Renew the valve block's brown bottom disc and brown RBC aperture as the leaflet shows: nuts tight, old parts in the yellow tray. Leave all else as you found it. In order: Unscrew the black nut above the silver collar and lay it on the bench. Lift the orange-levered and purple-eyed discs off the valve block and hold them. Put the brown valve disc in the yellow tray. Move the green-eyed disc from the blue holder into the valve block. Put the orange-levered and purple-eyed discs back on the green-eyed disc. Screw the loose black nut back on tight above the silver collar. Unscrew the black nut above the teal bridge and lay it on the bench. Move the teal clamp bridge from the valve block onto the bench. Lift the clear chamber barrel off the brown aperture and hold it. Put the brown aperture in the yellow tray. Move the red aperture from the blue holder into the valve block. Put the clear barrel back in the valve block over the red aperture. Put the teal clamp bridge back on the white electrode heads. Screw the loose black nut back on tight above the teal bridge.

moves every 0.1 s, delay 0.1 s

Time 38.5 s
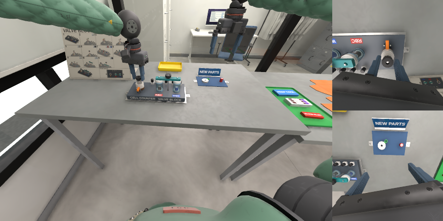C544 R573542394500600500598500517110e666507311 L468567375500600500409500541037e365486305

L499499499500551500500
L500499499500552499500e496522511
L500499499500552500500
L499498499500551500500e498520510
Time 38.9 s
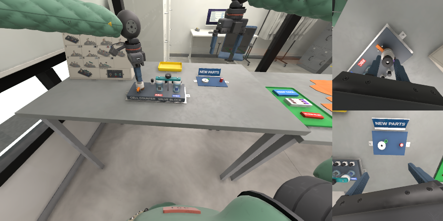C544 R573542394500600500598500517110e666507311 L468568375500600500473500596037e361496309

L499499498500552500500
L499499499500553500500e498520509
L499500499500553500500
L500499499500553500500e500518509
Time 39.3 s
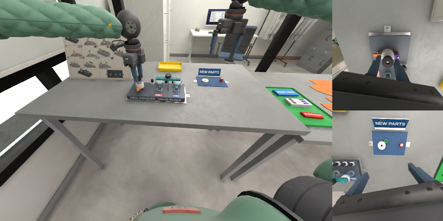C544 R573542394500600500598500517110e666507311 L468568375500600500541500591037e359502310

L499499499500553500500
L499498499500552500500e500517508
L499499498500551500500
L500499498500551500500e501517508
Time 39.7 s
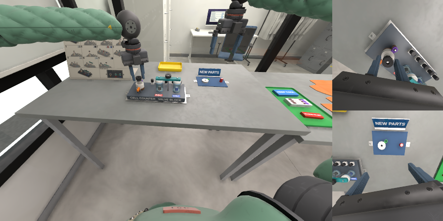C544 R573543394500600500598500517110e666507311 L468568375500600500593500536037e358509312

L499499499500552500500
L499498499500550500500e502515507
L499499499500545500500
L500499499500536500500
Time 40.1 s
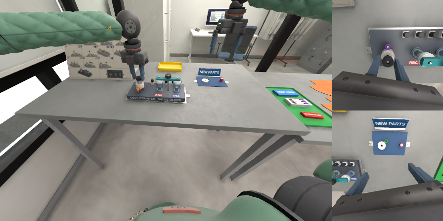C544 R573542394500600500598500517110e666507311 L468568375500600500592500461037e357515314

L499499499500520500500
hold
hold
L500499498500500500483
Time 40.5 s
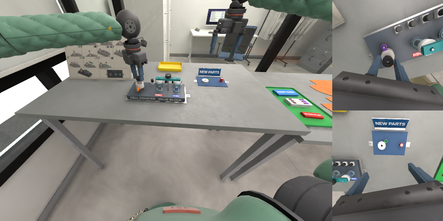C544 R573542394500600500598500517110e666507311 L468568375500600500579500439037e357518315

hold
L499499499
hold
hold
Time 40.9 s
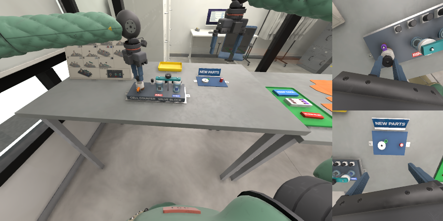C544 R573542394500600500598500517110e666507311 L468568375500600500579500439028e357518315

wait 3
L499499499500486500500e504496502
L499499499500470500500
L499499499500458500500
L499499499500452500500e505490500
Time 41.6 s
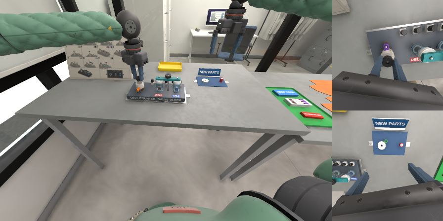C544 R573542394500600500598500517110e666507311 L468568375500600500596500473028e357515314

L499499499500449500500
L499499499500447500500
L499499499500448500500e506488500
L499499499500447500500
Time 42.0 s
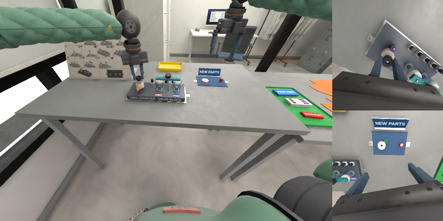C544 R573542394500600500598500517110e666507311 L468567375500600500592500540028e357510313

L499499499500447500500e506486499
L499499499500448500500
L499499499500449500500e507488500
L499499499500447500500
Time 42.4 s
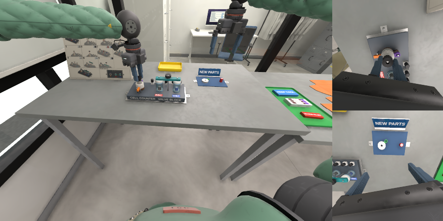C544 R573542394500600500598500517110e666507312 L468568375500600500537500593028e359503311

L499499499500447500500e508485499
L499499499500448500500
L499499499500448500500e509485499
L499499499500447500500
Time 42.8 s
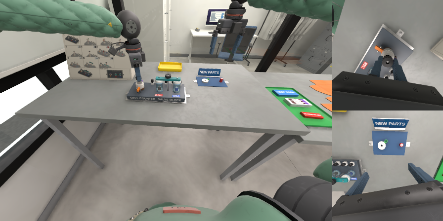C544 R573543394500600500598500517110e666507312 L468568375500600500460500592028e361496309

L499499499500448500500e510484498
L499499499500448500500
L499499499500448500500e512482498
L499499499500448500500
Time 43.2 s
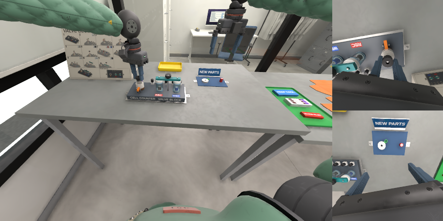C544 R573542394500600500598500517110e666507312 L468567375500600500407500537028e364488306

L499499499500447500500
L499499498500448500500e515481497
L499499498500448500500
L499499499500447500500
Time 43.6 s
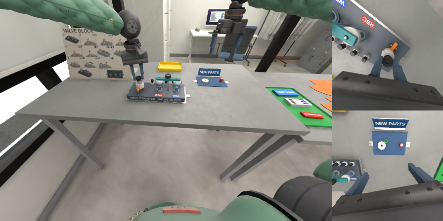C544 R573543394500600500598500517110e666507312 L468568375500600500408500460028e369479303

L499498499500447500500e520478496
L499497499500449500500
L499496498500455500500
L500496498500464500500
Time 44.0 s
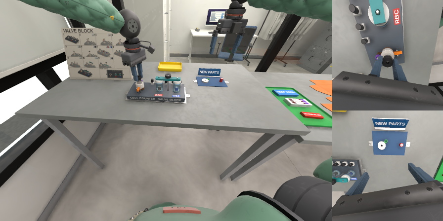C544 R573542394500600500598500517110e666507312 L468567375500600500462500407028e376468299

L499497499500480500500
L499498499
L499499499500499500500
hold
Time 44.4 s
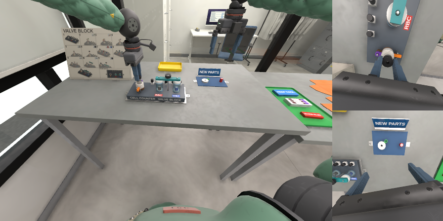C544 R573542394500600500598500517110e666507312 L468567375500600500487500401028e379463297

hold
hold
hold
L500492498
L499486498501502500500
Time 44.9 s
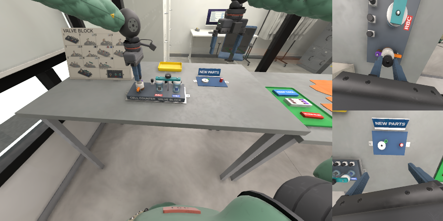C544 R573542394500600500598500517110e666507311 L468566375500600500487500401028e379463297

L499483495501508500500
L498486490500516500500
L498494485499524500500e489510502
L498503481500530500500
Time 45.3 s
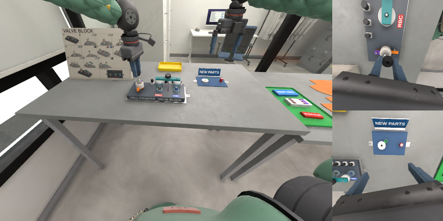C544 R573542394500600500598500517110e666507312 L468561372500600500470500405028e377463295

L498508481500533500500
L498509482500534500500
L498510483500535500500
L498510484500535500500e487521509
